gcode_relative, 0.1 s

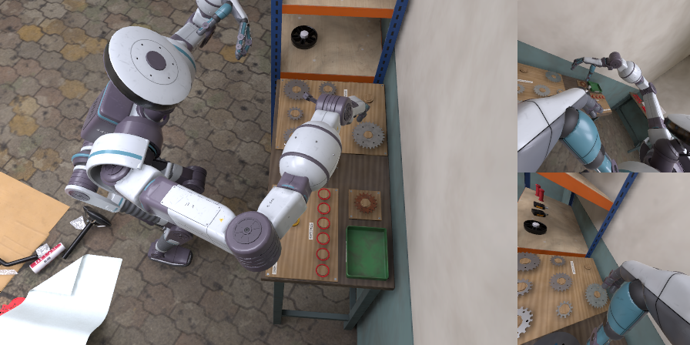R 725 99 1001, -1 0 -100, 63 77 0, 100, tips 21 -3 155, 33 117 155, 9 117 155. L 296 269 1151, -40 -86 -32, -91 35 20, 119, tips 21 14 152, 30 -130 154, 6 -130 154. Base. Camera 604 -827 2341, -9 47 -88, 99 14 -2

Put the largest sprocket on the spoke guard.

T1 G91 G1 X14.0 Y10.6 Z-16.1 A0.0 B0.0 C0.2 S98.6
T1 M100 (thumb) 0.1 4.0 1.0
T1 M100 (index) -0.4 -2.5 0.3
T1 M100 (middle) 0.0 -2.3 -0.1
